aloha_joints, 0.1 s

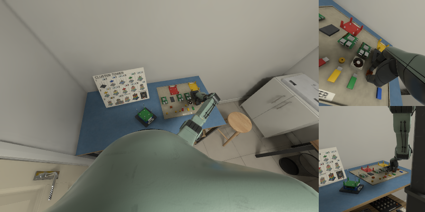R joints 52 37 50 29 -61 -53, 579 -477 24, 0 0 -100, 99 -13 0, 5, tips 19 39 148, 21 72 150, 8 53 82, -13 48 73. Torso joints 755. Base. Camera 97 -14 870, 52 -11 -85, -20 -98 0
[0.908, 0.637, 0.865, 0.500, -1.070, -0.926, 0.04, 0.019, 0.039, 0.148, 0.021, 0.072, 0.150, 0.008, 0.053, 0.082, -0.013, 0.048, 0.073, 0.755, 0.000, 0.000, 0.000]

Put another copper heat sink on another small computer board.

[0.908, 0.637, 0.866, 0.500, -1.070, -0.925, 0.00, 0.021, 0.054, 0.144, 0.023, 0.057, 0.145, 0.008, 0.053, 0.078, -0.013, 0.049, 0.070, 0.755, 0.000, 0.000, 0.000]
